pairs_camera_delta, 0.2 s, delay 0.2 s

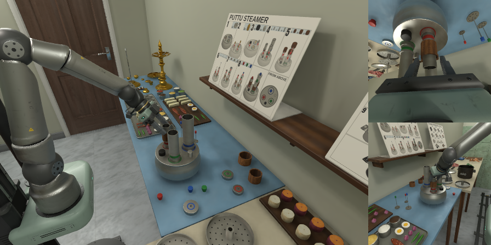R -84 24 870, 67 68 31, 15 -52 84, 54. Base. Camera 1510, -4 -85 -52

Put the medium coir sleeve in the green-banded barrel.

position x=+26 y=-60 z=-51 rotation rx=+0.2 ry=-0.7 rz=+1.1 | base forward=+0 left=+0 turn_left=+0.0
